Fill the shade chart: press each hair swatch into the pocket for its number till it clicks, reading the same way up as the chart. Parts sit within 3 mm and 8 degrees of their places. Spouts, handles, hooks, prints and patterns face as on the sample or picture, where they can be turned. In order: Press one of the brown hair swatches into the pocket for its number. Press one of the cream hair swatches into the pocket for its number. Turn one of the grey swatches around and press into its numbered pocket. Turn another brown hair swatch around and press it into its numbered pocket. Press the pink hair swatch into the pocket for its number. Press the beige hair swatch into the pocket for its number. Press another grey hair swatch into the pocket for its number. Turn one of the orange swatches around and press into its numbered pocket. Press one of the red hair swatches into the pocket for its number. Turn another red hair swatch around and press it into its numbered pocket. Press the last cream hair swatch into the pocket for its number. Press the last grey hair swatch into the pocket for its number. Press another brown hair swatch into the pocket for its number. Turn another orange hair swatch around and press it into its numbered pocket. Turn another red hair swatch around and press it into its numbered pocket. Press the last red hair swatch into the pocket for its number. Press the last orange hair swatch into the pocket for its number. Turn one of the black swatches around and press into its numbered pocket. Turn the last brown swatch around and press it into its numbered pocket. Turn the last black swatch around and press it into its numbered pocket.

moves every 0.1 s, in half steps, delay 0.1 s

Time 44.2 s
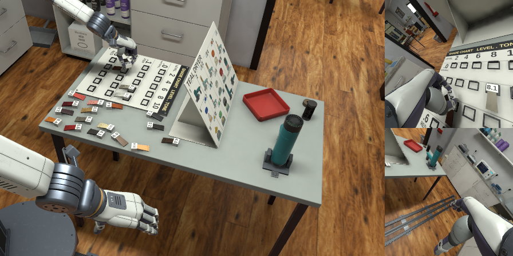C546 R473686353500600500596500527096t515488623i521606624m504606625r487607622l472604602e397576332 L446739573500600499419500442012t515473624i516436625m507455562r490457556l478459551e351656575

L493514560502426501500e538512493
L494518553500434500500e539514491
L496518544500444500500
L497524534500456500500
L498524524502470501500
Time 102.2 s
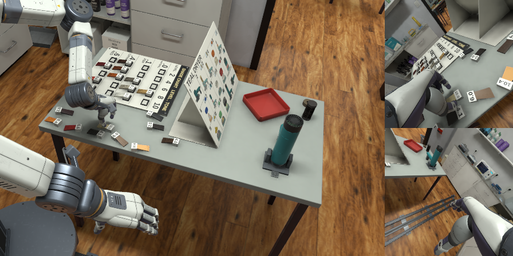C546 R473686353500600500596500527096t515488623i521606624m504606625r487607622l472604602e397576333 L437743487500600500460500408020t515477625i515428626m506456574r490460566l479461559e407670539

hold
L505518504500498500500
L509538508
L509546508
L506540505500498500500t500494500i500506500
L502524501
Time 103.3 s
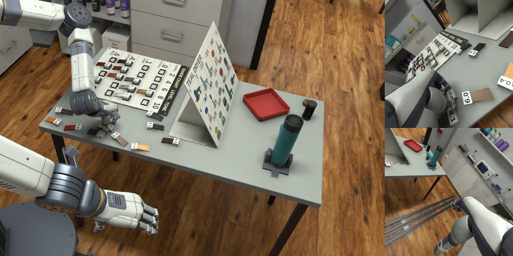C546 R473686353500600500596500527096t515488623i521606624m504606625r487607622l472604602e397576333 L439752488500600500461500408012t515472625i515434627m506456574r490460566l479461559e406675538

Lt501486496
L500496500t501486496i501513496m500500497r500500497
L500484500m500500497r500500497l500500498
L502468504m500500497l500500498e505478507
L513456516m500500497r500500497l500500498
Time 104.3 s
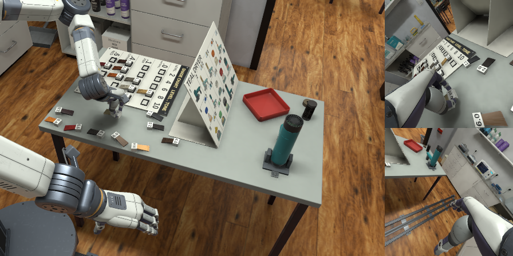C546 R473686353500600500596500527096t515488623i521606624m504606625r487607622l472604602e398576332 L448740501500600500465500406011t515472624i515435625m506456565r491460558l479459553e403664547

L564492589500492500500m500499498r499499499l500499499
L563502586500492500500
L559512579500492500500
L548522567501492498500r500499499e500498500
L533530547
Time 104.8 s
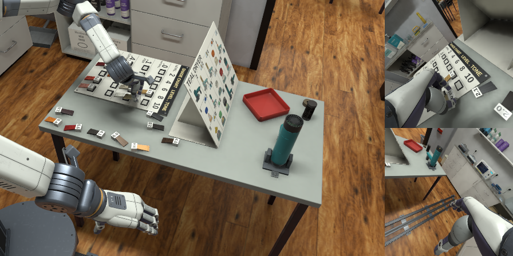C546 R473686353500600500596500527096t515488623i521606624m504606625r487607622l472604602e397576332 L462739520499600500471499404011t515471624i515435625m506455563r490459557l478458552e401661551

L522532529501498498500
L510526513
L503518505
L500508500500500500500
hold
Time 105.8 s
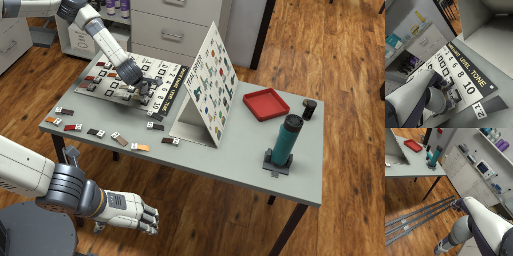C546 R473686353500600500596500527096t515488623i521606624m504606625r487607622l472604602e398576332 L468748528500600500471500404011t515471624i516435626m506455563r490457556l478458551e401664549

L503508497
L501504496
hold
L500502497
L498506499
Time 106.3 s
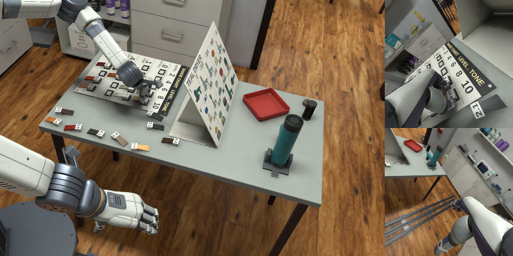C546 R473686353500600500596500527096t515488623i521606624m504606625r487607622l472604602e398576332 L468749527500600500471500404011t514471624i515435626m506455563r490457556l478458551e402665548

L499508502
hold
hold
hold
hold
L499514502t503477492i504525491
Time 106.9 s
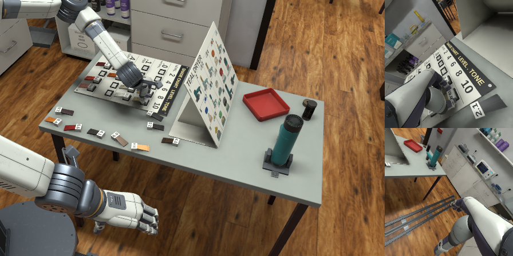C546 R473686353500600500596500527096t515488623i521606624m504606625r487607622l472604602e398576332 L468750527500600500471500404011t514471624i515435626m506455563r490457556l478458551e401665548

L499524502t504475491i505526490
L497526500i505527489
L497528500
L504528498
L508526497499504502500
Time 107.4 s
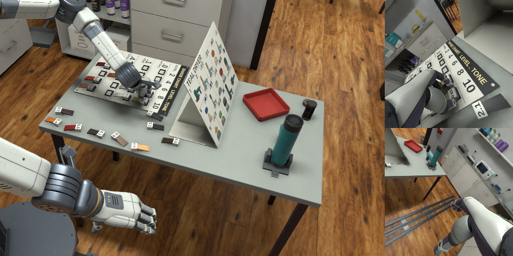C546 R472685353501600500596499527096t515488623i521606624m504606625r487607622l472604602e398576332 L466751528501600501473501404011t519472624i526437626m506455563r490457556l478458551e401666548

Li493523490
L508526494
hold
L503518497t502487497i501514496
L500506500t504501501i506503500
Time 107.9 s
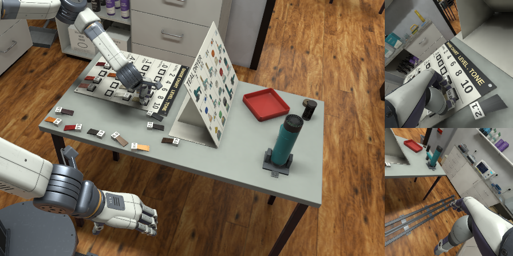C546 R472686352500600500596500527096t515488623i521606624m504606625r487607622l472604602e398576332 L468751527501600501471501404010t514471624i517435625m506455563r490457556l478458551e401666548

L502500501t505504500i507500500e502494501
L504500498t503505500i505498500e503492500
L505492497e506488500
L503478497t500503500i501499500m500500501r500500501e500486506
L492464491i499499500m500501502r500501502l500501501
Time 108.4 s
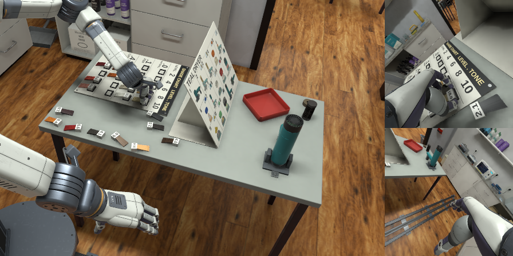C546 R473686353500600500596500527096t515488623i521606624m504606625r487607622l472604602e397576332 L468749527500600500471500404017t518476624i524432626m506455563r490457556l478458551e402664549

L477458475
L462460452500502500500t498501500i495498500m500501505l501501503
L448468432500504500500i494498500m500500506r500501506l501501506
L438476421500506500500t498500500i495498500m500501507e505500494
L435484416i496498500m500500506r500501504e512502486
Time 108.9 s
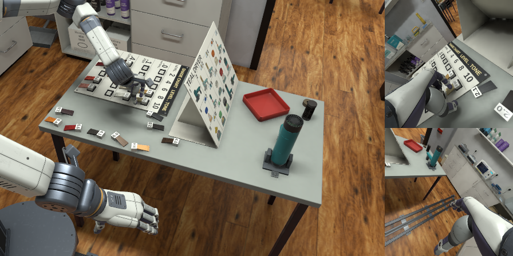C546 R473686353500600500596500527096t515488623i521606624m504606625r487607622l472604602e397576333 L458740514500600500468500405019t517478624i518430626m506457570r490459562l478460556e401662550

L434488414499504502500i497499500r500500502l500500502e517506480
L432494413499504502500t499500501i498499500r500500502l500500502
L432498416502504501500m500500501
L432500413500504500500t499500500r500500502
L438504418499504502500e522530456
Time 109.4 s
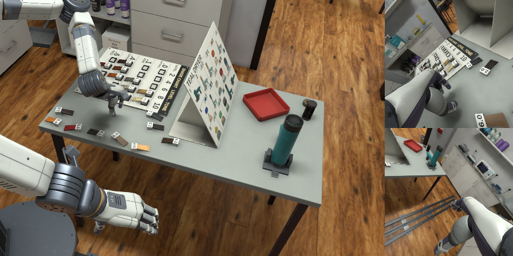C546 R473686353500600500596500527096t515488623i521606624m504606625r487607622l472604602e397576333 L443738495500600501466501406020t515478625i516429626m506457574r490459564l478460559e405665545

L446510428499504502500r500501501l501501501e521530454
L454516440e518528457
L464518456500504500500e510528467
L478518473
L490516487
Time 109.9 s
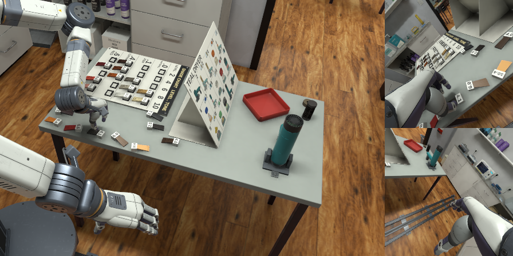C546 R473686353500600500596500527096t515488623i521606624m504606625r487607622l472604602e398576333 L431741480500600500462500407020t515478624i516429626m506457574r490460566l479461560e409672535

L497512495
hold
hold
hold
L505520504
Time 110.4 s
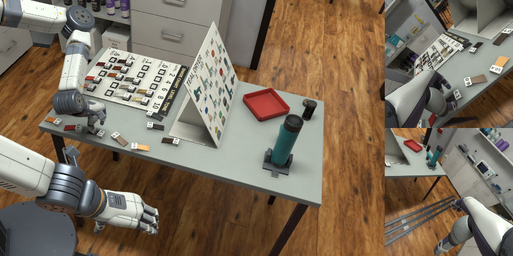C546 R473686353500600500596500527096t515488623i521606624m504606625r487607622l472604602e397576333 L430743478500600500462500407020t515478624i516429626m506457574r490460566l479461560e409675533

L508538509
L508546509
L505538504t500496500i500506500
L502526501
L500512500t500496500i500506499
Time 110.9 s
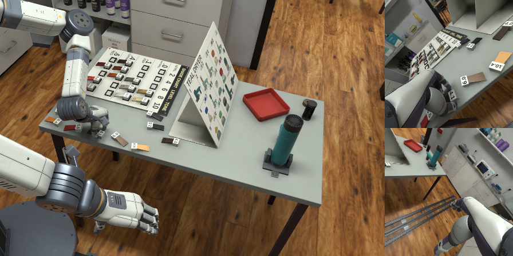C546 R473686353500600500596500527096t515488623i521606624m504606625r487607622l472604602e397576333 L431751480500600500462500407017t515476624i516431626m506457574r490460566l479461560e408678533

Lt500496500i500506499
Lt500501500i500502500
Lt500496499i500506499m500500499l500500499
Lt501491497i501510497m500500497r500500497l500500497
Lt501487497i501512496l501500497
L500498500m500500497r500500497
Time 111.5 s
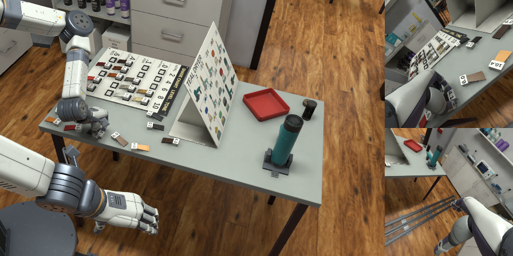C546 R473686353500600500596500527096t515488623i521606624m504606625r487607622l472604602e397576333 L431752480500600500462500407012t515474624i515436625m506457573r490460565l479461559e407678533

L500484500t501487497i502512497m500500497r500500497l501499497e506488500
L502468504m500500497
L507460522m500500497r500500497
L514460546502498501500m500500497r500500497l500500498
L523464575500496500500
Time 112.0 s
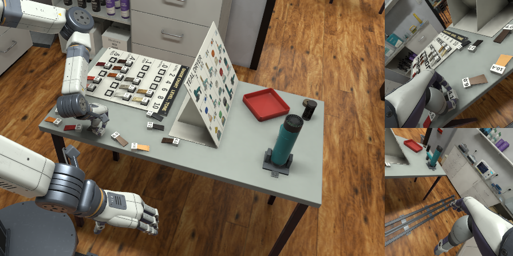C546 R473686353500600500596500527096t515488623i521606624m504606625r487607622l472604602e398576332 L432747481500600500462500407012t515473624i516436625m506457568r491460561l479460555e408675535

L529470593500496500500m500500497r500499497l500500498e469450571
L529478604500496500500e461450570
L531482605500496500500e457452566
L532486607500496500500m500499498r499499499l500499499
L532488607500496500500
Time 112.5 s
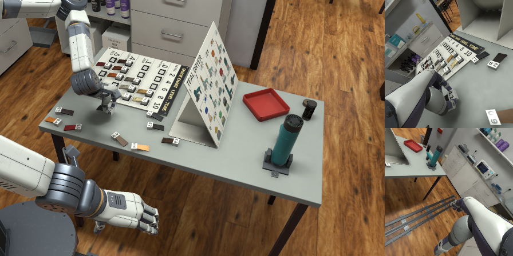C546 R473686353500600500596500527096t515488623i521606624m504606625r487607622l472604602e397576332 L439740504500600500465500406012t515473624i516436625m507457565r491459557l479460552e399664551

L532492607500496500500
L532494607500496500500m500499499r500498499l500499499e456472539
L532496607500496500500e461472533
L532496607501496498500e463478528
L532500607501496498500e468484522
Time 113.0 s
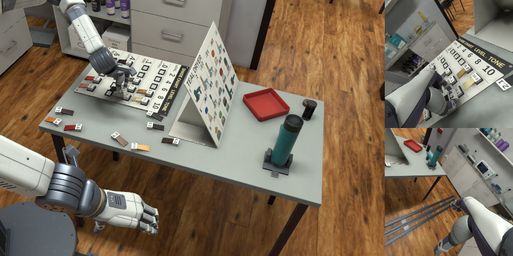C546 R473686353500600500596500527096t515488623i521606624m504606625r487607622l472604602e397576332 L447738530500600500469500405012t515473624i516436625m507455562r490457556l478459551e388656562

L531502605500496500500e472488518
L531508605500496500500e478492513
L532510604501496498500e485496508
L530516594501496498500
L523520580
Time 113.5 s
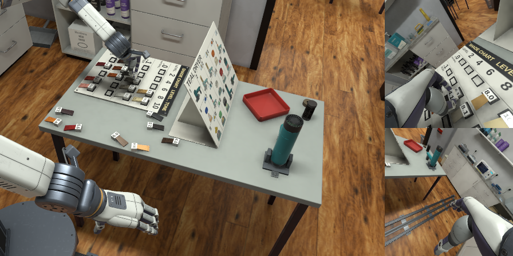C546 R473686353500600500596500527096t515488623i521606624m504606625r487607622l472604602e398576332 L455739557500600500472500404013t515473624i516436625m507455562r490457556l478459551e381653567

L517524560500498500500
L512526542
L506522521
L503516508
L500508500
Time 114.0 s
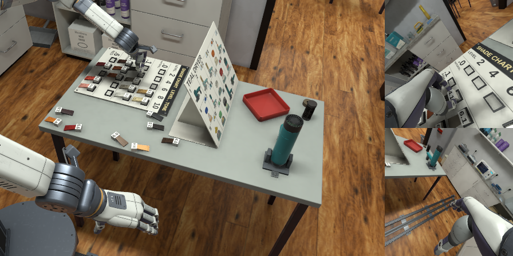C546 R473686353500600500596500527096t515488623i521606624m504606625r487607622l472604602e398576332 L459745571500600500474499404013t515473624i516436625m507455562r490457556l478459551e382656566

hold
L500500500
hold
hold
L500508503500498500500t501484496i502515495
L499516504i502516495
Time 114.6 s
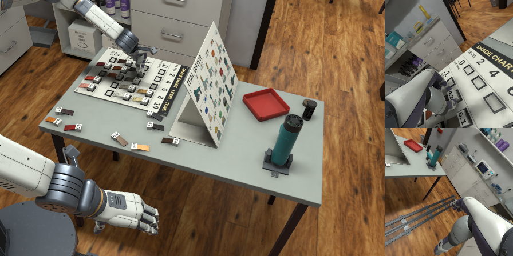C546 R473686353500600500596500527096t515488623i521606624m504606625r487607622l472604602e398576332 L459746571500600500474500404013t515473624i516436625m507455562r490457556l478459551e382657566

L503518503t501483495i503517494
L506512500
L504506498
L501504496
L500504494
